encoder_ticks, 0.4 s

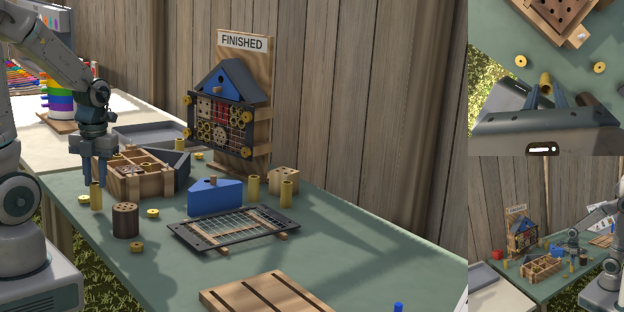R joints -9 -11 11 142 3 48 -22, 299 91 84, 0 0 -100, 64 -77 0, 27. Torso joints 361. Base. Camera -269 -1219 597, 58 76 -30, 80 -60 3
1949,1928,2173,3664,2079,2597,1795,27,361,0,0,2048

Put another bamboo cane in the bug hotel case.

1938,1911,2200,3541,2084,2736,1858,23,361,0,0,2048
